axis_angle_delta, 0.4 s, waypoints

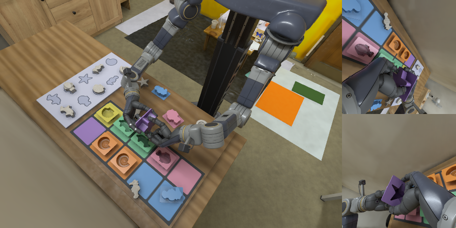R 584 -6 182, 0 100 -1, 100 0 -4, 49, tips 15 2 124, 16 89 125, 6 44 66, -9 40 59, -21 40 54. L 590 10 189, 0 -100 0, -50 0 87, 26, tips 14 -19 124, 14 -73 126, 6 -45 62, -10 -43 55, -22 -42 51. Base. Camera 812 249 783, -45 -30 -84, -63 78 6

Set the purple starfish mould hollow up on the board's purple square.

right position: 0.0 -0.6 0.0; rotation: 0.49 -0.03 0.87 0.1; gripper: 3.4; thumb: 0.0 1.5 0.0; index: 0.1 -1.4 0.0; middle: 0.0 0.1 -0.4; ring: -0.1 0.2 -0.3; little: 0.0 0.2 -0.3
left position: 0.0 0.0 0.0; gripper: 3.5; thumb: 0.1 0.6 0.0; index: 0.0 -0.8 0.0; middle: 0.0 0.2 0.7; ring: 0.0 0.1 0.3; little: 0.0 0.1 0.3
